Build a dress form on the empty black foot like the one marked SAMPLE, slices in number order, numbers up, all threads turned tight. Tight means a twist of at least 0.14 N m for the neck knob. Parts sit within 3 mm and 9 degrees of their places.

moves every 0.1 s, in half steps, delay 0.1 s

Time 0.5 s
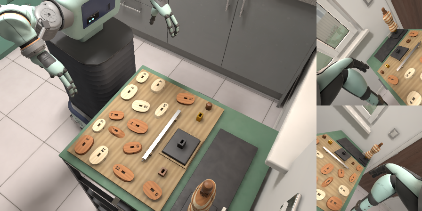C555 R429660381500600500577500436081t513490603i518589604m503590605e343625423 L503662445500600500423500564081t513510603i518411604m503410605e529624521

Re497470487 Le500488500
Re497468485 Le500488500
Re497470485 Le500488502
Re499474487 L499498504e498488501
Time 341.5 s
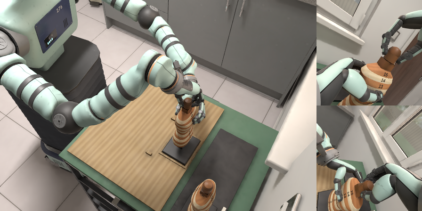C555 R521671371501600500600499507018t510524604i520554605m505554605e437665356 L522691372452521415413500549047t514491604i521432605m506430605e489682486

R498496501500524500500
R498496501498524500500t507519494i498491497m500491497
R498496501498522501500m500491496
R498496501500522500500t509518494
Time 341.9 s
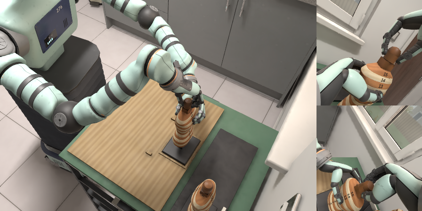C555 R522671371501600500599499489017t508524604i520553605m505554605e437665356 L522690372452521415413500549047t514491604i521432605m506430605e489682486

R498498500500524500500t510518494i498492497m500491496
R498498500500524500500
R498496501500524500500
R500496502500524500500t509521492i498489496m499491496 Lt498482497m499511498
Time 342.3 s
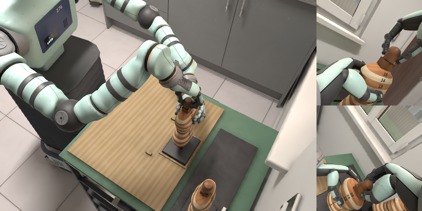C555 R521671371501600500596500471017t510524604i520554605m505553604e438664357 L522690372452521415413500549047t514491604i521432605m506430605e489682487

R499496504500524500500t509522492i498488496
R497496503500524500500i498487496
R499496504500522500500t510522492
R499496504500522502500
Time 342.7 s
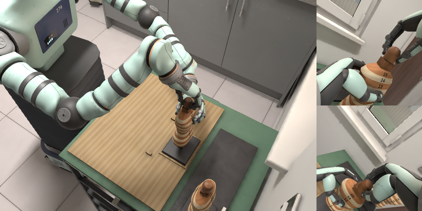C555 R521671371501600500589499455015t508525604i520555605m505551604e439663358 L522690372452521415413500549047t514491604i521432605m506430605e489682487

R499496504500522500500t511521492i498486495m500495498
R499496504500514500500t510519493m500497499
Rt510517494m501500500
hold
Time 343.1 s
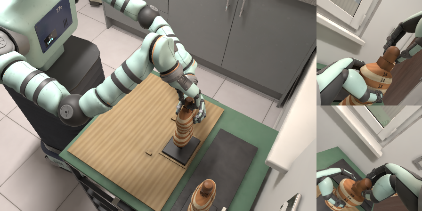C555 R521671371500600500583500444012t510527603i520555605m504547602e440662360 L522690372452521415413500549047t514491604i520432605m506430605e489682487

Rt511516495i497487496m500501501 Lt498484498i499508499m500510498
Rt508512497i498491497
Rt503504499i499497499
Rt500499500i501500500m500500499
Ri501501500m500501500
Rt501499500i500502500m500502500
Rt501498500i500503500m500503500
Rt502494500i500506500m501508501 Lt498482498
R499496504t503487500i500510500m501516502
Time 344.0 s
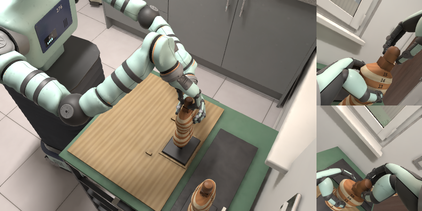C555 R521671371500600500583500444018t509523604i520557605m505550603e441662360 L522690372452521415413500549047t514491604i520432605m506430605e489682487

Rt505487500i500508500m501519502
Rt503491500m500511501
Rt501498501m500503501
Lt498481497i498509499m499511498
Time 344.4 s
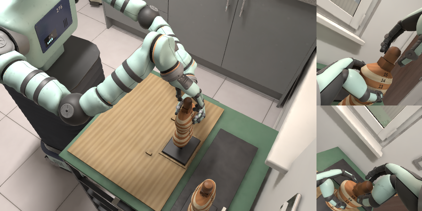C555 R522671371500600500583500444044t513511604i521566606m506568605e441662361 L522691372452521415413500549047t514491604i520432605m506430605e489682487

hold
Rt500501500
R498498501i499500500
hold
hold
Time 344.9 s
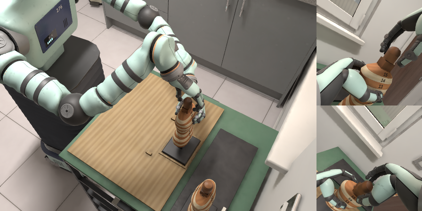C555 R522671371500600500583500444042t513512605i520567606m505566605e441662361 L522690372452521415413500549047t513491604i520432605m506430605e489682487

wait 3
R496498501t500506500i500494500m500494500
R496498501500502500500t500511500i500489500m500488500
Rt500512500i500488500m500488500
R498496501500502500500t500511500i500494500m500494500
Rt500505500i500494500m500495500
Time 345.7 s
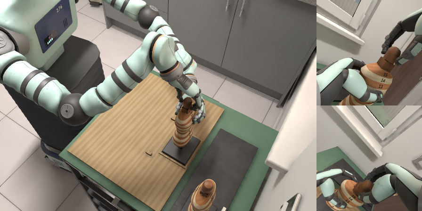C555 R521671371500600500582500443025t513520605i520558606m505557606e441662361 L522690372452521415413500549047t513491604i520432605m506430605e489682487

R498498501500502500500t501505499i500496499m500497499
Rt502517494i499489497m499491496
R498498501500502500500t503527488i498485494m499487493
Rt503524491i498488496m499489495
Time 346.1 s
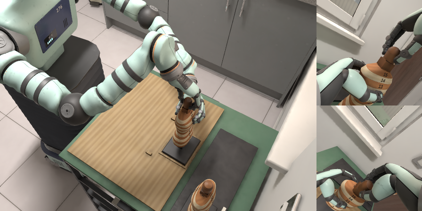C555 R521671371500600500582500442019t513523605i520555606m505554605e441662361 L522690372452521415413500549047t513491604i520432605m506430605e489682487

R498496500500502500500t503524491i498486495m500488495
Rt503525490
R498496501500502500500
Rt503523492i497487496m500489496
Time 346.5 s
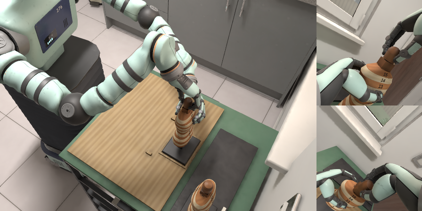C555 R521671371500600500581500441017t512524604i521554605m505553605e441662361 L522690372452521415413500549047t514491604i520432605m506430605e489682487

Rt503521492
Rt503520493i497488496m499490496 Lt497481497i500509499
Rt503519494i498489497
R498496501500502500500t502512497i499492498m499494498
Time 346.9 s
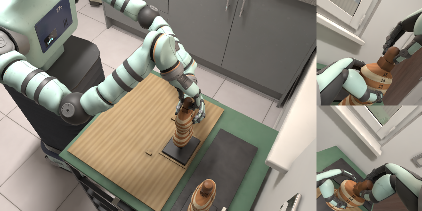C555 R521671371500600500580500441018t512523604i520555606m505553605e441662361 L522690372452521415413500549047t513491604i520432605m506430605e489682487

R498496501500510500500
R498496501500518500500t502512497m500495498
R498496501500522500500i499493498
R498498501500524500500t503512497
